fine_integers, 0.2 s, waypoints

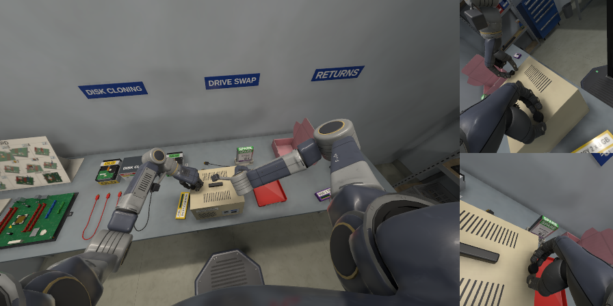R 447 -114 997, 0 0 -100, 95 -30 0, 24, tips 15 27 124, 23 67 126, 6 67 125, -10 40 66, -22 40 59. L 454 106 995, 0 0 -100, 25 97 0, 24, tips 15 -27 124, 24 -66 125, 6 -66 125, -10 -40 66, -21 -39 59. Base. Head -10 52. Camera 108 -13 1677, 60 -11 -79, -17 -98 0
44746,-11432,99722,-25289,-18545,3,2427,1478,2740,12437,2335,6674,12562,643,6659,12541,-975,3984,6582,-2151,3951,5899,45374,10618,99496,4001,31157,36,2399,1522,-2725,12411,2366,-6630,12488,635,-6618,12490,-975,-4042,6607,-2137,-3930,5934,0,0,0,-1743,9077

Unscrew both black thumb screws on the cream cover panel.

44935,-11288,99666,-29178,-11496,4,2466,1494,2747,12439,2365,6734,12558,640,6666,12549,-978,3976,6579,-2130,3952,5834,45520,10565,99509,11804,29117,18,2384,1524,-2755,12419,2364,-6635,12486,636,-6601,12483,-978,-4042,6618,-2069,-3939,5872,-7,-2,-5,-1733,9071
